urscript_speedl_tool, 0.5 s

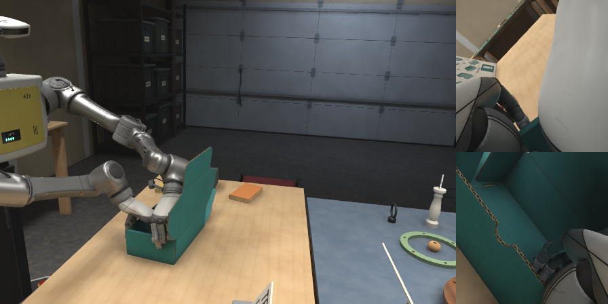R -242 580 930, -5 99 -12, 100 5 -2, 64, tips 12 12 134, 24 93 135, 6 90 135, -11 91 131. L -162 545 856, 11 98 -18, 21 16 97, 8, tips 17 -32 122, 19 -64 123, 7 -48 74, -11 -44 68. Base. Camera 601, 1 29 96, 100 -4 0

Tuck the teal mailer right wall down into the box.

speedl(in_tool([0.000, 0.000, 0.000, 0.00, 0.00, 0.00]), a=5) # right
rq_move(95) # right
set_thumb([0.000, -0.003, 0.000]) # right
set_index([0.002, 0.000, 0.001]) # right
set_middle([0.000, 0.000, 0.000]) # right
set_ring([0.000, 0.000, 0.000]) # right
speedl(in_tool([0.002, 0.002, 0.010, 0.00, 0.00, 0.00]), a=5) # left
rq_move(255) # left
set_thumb([0.000, 0.000, 0.000]) # left
set_index([0.000, 0.000, 0.000]) # left
set_middle([0.000, 0.000, -0.002]) # left
set_ring([0.000, 0.000, 0.000]) # left
set_base([0.000, 0.000, 0.000])
